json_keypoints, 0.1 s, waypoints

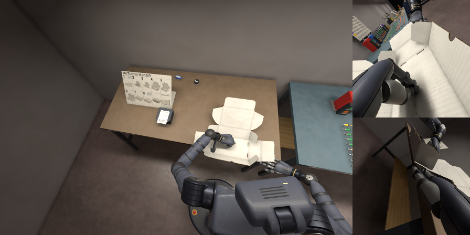R 360 -270 810, 34 26 -90, 17 93 33, 29, tips 55 104 75, 27 143 97, 5 152 103, -18 144 98, -40 123 85. L 439 32 855, 4 -26 -97, -7 96 -26, 0, tips 11 -50 121, 23 -46 124, 3 -57 126, -12 -51 121, -28 -53 109. Base. Camera 44 220 2022, 42 19 -89, 23 -97 -10
{"right": {"points": [319.7, -300.8, 918.4, 356.1, -292.2, 801.7, 364.6, -246.9, 818.0], "thumb": [55.2, 103.8, 74.6], "index": [26.9, 143.0, 97.3], "middle": [5.0, 152.3, 103.2], "ring": [-17.6, 144.1, 97.8], "little": [-40.1, 123.0, 84.8]}, "left": {"points": [434.4, 63.0, 971.3, 438.1, 41.5, 852.9, 439.6, 22.2, 858.1], "thumb": [11.4, -49.5, 120.6], "index": [22.6, -46.3, 124.2], "middle": [3.3, -57.3, 126.3], "ring": [-12.0, -50.8, 121.0], "little": [-27.6, -53.0, 109.1]}, "base": [0.0, 0.0, 0.000]}

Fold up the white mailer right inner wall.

{"right": {"points": [397.5, -307.8, 926.8, 411.3, -289.1, 806.5, 413.7, -243.2, 824.0], "thumb": [55.7, 103.3, 74.9], "index": [26.4, 143.2, 97.2], "middle": [3.5, 153.2, 101.7], "ring": [-17.8, 144.7, 97.6], "little": [-40.1, 123.0, 84.7]}, "left": {"points": [434.4, 63.6, 960.8, 436.7, 44.2, 841.9, 438.2, 24.7, 846.9], "thumb": [13.5, -47.4, 122.2], "index": [23.4, -49.1, 125.5], "middle": [3.6, -53.8, 125.5], "ring": [-12.0, -51.6, 121.0], "little": [-27.6, -53.1, 109.1]}, "base": [-0.2, 0.0, 0.000]}
